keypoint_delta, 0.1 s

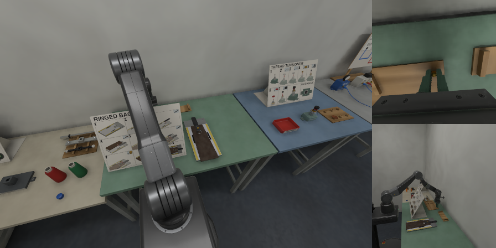R -248 690 751, 0 100 0, 97 0 24, 11. Base. Head -14 47. Camera 721, 0 73 68, 100 0 0

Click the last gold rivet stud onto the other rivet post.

R509469497512499504490499498 B500500500 E500500
